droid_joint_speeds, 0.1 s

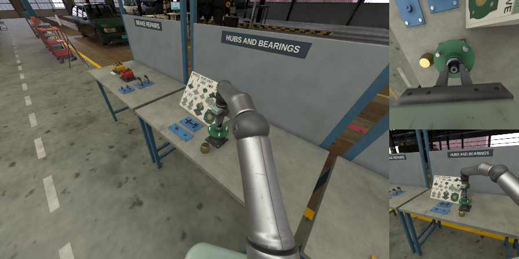R joints -15 54 1 49 -1 77 143, 706 186 149, 0 0 -100, 80 -60 0, 26. Torso joints 538. Camera 14 170 697, 73 17 -66, 23 -97 0

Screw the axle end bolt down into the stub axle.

[0.13, 0.01, 0.35, -0.01, -0.30, 0.02, -1.79, 0.76, -0.003]
